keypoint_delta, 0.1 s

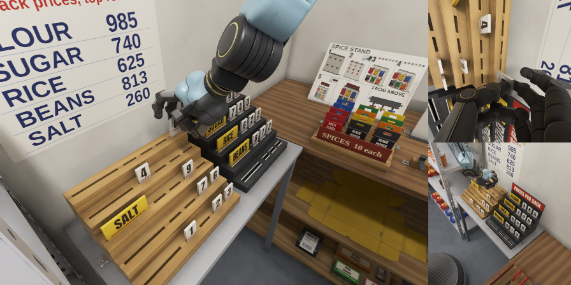R -84 318 494, -51 77 40, -60 -64 48, 0, tips 0 6 166, 30 51 178, 0 29 180, -30 -25 119. Camera 1364, 0 61 80, 100 -1 0

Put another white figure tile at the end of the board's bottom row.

R546517522503500501503500501t500501500i500500500m500498500r500500500
